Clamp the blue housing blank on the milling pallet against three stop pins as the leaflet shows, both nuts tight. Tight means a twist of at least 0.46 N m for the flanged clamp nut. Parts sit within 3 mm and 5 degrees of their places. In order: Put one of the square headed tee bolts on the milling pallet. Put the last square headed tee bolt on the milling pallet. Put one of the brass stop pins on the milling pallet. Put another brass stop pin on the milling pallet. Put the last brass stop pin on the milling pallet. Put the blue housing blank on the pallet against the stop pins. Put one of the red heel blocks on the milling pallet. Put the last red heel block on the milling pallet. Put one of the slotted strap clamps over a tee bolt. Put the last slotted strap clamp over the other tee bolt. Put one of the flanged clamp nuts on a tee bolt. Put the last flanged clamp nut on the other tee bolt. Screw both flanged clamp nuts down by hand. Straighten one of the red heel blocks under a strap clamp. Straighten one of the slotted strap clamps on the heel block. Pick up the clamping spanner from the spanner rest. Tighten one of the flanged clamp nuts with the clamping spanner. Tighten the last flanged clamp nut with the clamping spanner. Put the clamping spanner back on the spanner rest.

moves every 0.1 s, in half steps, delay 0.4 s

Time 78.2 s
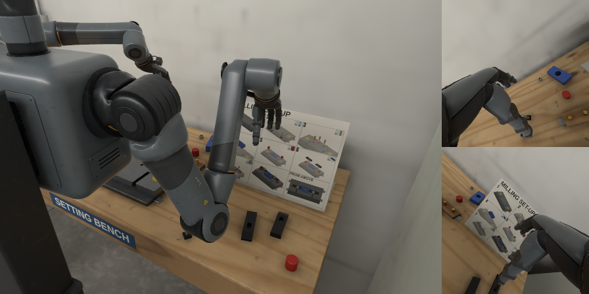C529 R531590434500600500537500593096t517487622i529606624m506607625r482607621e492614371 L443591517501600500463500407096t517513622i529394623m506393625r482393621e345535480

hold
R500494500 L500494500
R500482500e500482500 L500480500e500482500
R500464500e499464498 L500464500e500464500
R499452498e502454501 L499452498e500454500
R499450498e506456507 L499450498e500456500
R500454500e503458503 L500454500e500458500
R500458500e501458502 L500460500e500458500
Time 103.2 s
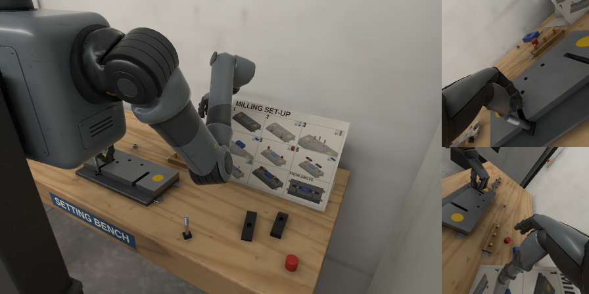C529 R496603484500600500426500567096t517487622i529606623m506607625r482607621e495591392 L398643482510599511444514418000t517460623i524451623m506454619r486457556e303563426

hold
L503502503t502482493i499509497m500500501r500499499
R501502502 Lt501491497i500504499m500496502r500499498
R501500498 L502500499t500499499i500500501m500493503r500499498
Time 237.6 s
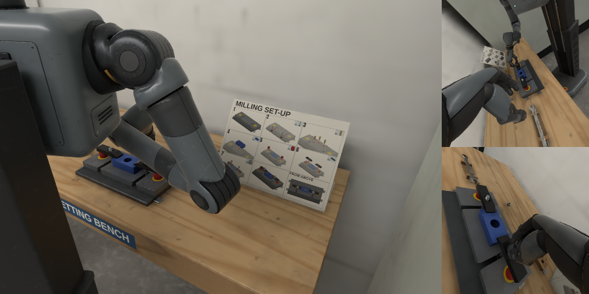C529 R435630463500600500500500600010t517534623i525559624m506562624r486543556e493594370 L332570504500600500407500537047t517485624i526422625m506422625r487460566e290521432

hold
R500496500
hold
R500496500
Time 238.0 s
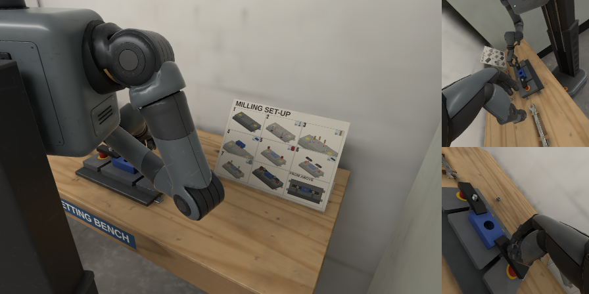C529 R435630463501600500511500599010t517534623i525559624m506562624r486543556e489595370 L332571505500600500407500537047t517485624i526422625m506422625r487460566e290521432

hold
Rt501516494i500492497m500490495
Rt500506498i500497499m500496498
Rt500499500i500501500m500501500
Rt500499500i500502500
Rt500499500i500502500m500502500
Rt500499500i500502500m500502500
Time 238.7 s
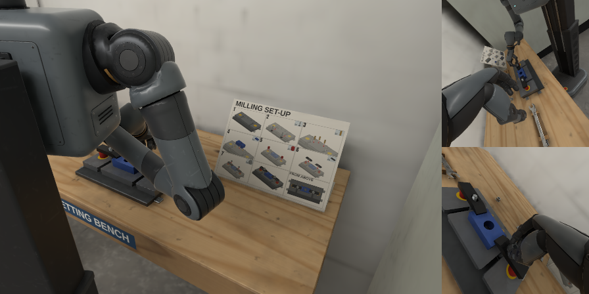C529 R435630463501600500511500599011t517533623i525559624m506562624r486543556e489595370 L332571505500600500407500537047t517485624i526422625m506422625r487460566e290521432

Rt500494500i501506500m500506500r500499502
Rt500490500i501510500m500509500r500499505
Ri501509500m500506500r500497506
Rm500503500r500498506
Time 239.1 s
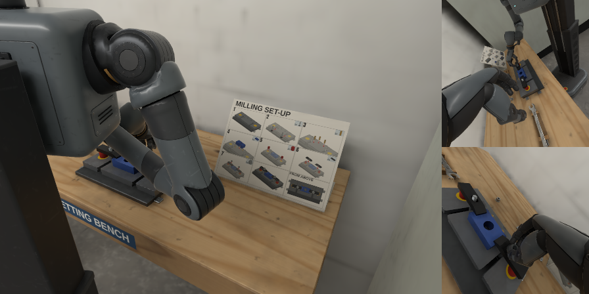C529 R435630463501600500511500599015t517531623i525561624m506564624r486543556e489595370 L332570505500600500407500537047t517485624i526422625m506422625r487460566e290521432

Rr500499505
Ri500501500r500500504
hold
hold
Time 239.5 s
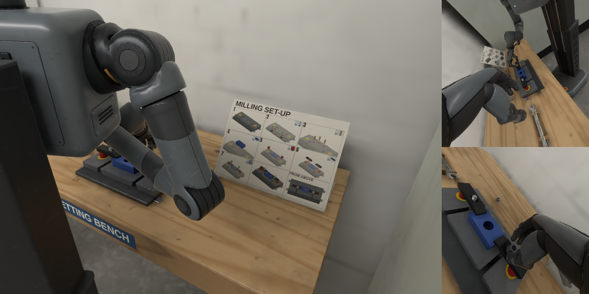C529 R435630463501600500511500599033t517522623i526571624m506572624r487540562e489595370 L332571505500600500407500537047t517485624i526422625m506422625r487460566e290521432

R500496500
R500482500
R500466500
R500460500
